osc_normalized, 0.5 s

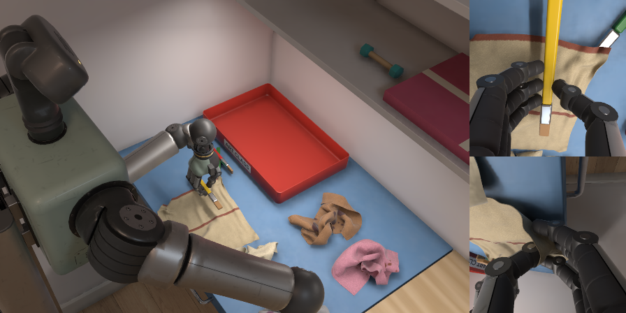R 330 5 32, 24 53 -81, -97 14 -20, 0, tips 0 -4 142, 23 -8 143, 0 9 150, -23 -7 143. L 489 173 57, 0 1 -100, 99 -11 0, 9, tips 0 14 145, 23 -13 147, 0 -12 147, -23 -12 146. Base. Camera -92 -763 1349, 41 55 -73, 81 -59 1

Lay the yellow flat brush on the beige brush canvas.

[0.000, 0.000, 0.000, 0.000, 0.000, 0.000, 1.00, 0.000, 0.000, 0.000, 0.000, 0.000, 0.000, 0.000, 0.000, 0.000, 0.000, 0.000, 0.000, -0.190, -0.299, -0.031, 0.007, 0.002, 0.014, 1.00, 0.000, 0.000, 0.000, 0.000, 0.000, 0.000, 0.000, 0.000, 0.000, 0.000, 0.000, 0.000, 0.000, 0.000, 0.000]
